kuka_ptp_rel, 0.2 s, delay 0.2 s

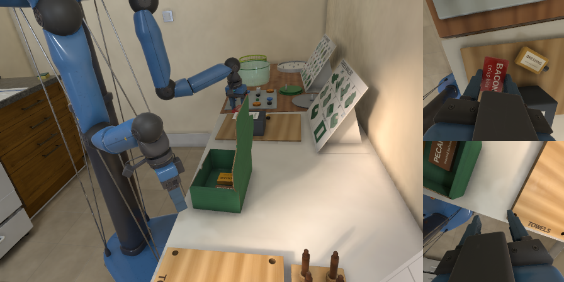R joints 23 -5 120 5 -106 -63, 401 -332 922, 18 2 -98, 66 -74 10, 60. L joints 35 -2 108 -6 -99 43, 365 443 873, 4 16 -99, 98 -19 1, 49. Torso joints 742. Base. Camera 753 -875 1426, -35 81 -47, 94 33 -11

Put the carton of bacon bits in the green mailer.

R: PTP_REL {A1 -0.04, A2 -0.03, A3 0.06, A4 -0.02, A5 -0.01, A6 0.03}
L: PTP_REL {A1 -8.52, A2 -2.27, A3 3.39, A4 -0.42, A5 -1.42, A6 0.31}
L: GRIP(39.1)
